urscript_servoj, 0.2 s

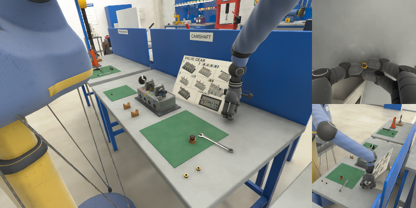R joints 84 70 -122 95 -52 -6 -51, 598 -630 9, 0 0 -100, -97 26 0, 3, tips 0 -15 159, 15 14 160, -15 7 160. Torso joints 877. Camera -250 -681 539, 75 46 -47, 48 -87 -10
servoj([1.4594, 1.2274, -2.1294, 1.6568, -0.9147, -0.0967, -0.8964])
rq_move(250)
set_thumb([0.000, -0.015, 0.159])
set_index([0.015, 0.014, 0.160])
set_middle([-0.015, 0.007, 0.160])
set_torso([0.877])

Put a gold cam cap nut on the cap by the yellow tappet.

servoj([1.4936, 1.2711, -2.1148, 1.7165, -0.9636, -0.1125, -0.8960])
rq_move(255)
set_thumb([0.000, -0.012, 0.157])
set_index([0.015, 0.011, 0.159])
set_middle([-0.015, 0.006, 0.158])
